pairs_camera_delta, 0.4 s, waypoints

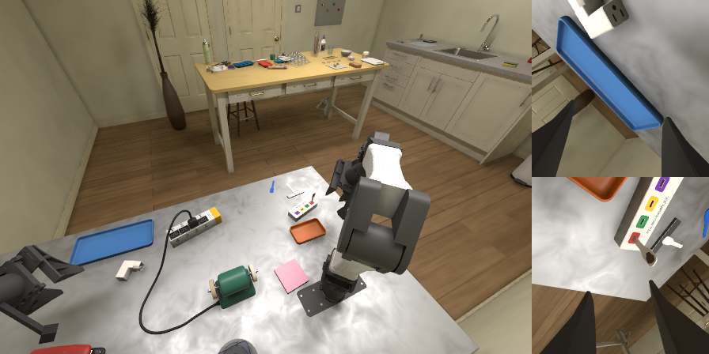R 227 64 704, -22 30 93, -91 -41 -8, 48. L -489 260 527, 3 3 100, -68 73 -1, 75. Camera 652, 0 -74 -67

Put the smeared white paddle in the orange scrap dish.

R: position x=-21 y=+4 z=+24 rotation rx=+5.1 ry=-11.3 rz=-28.4
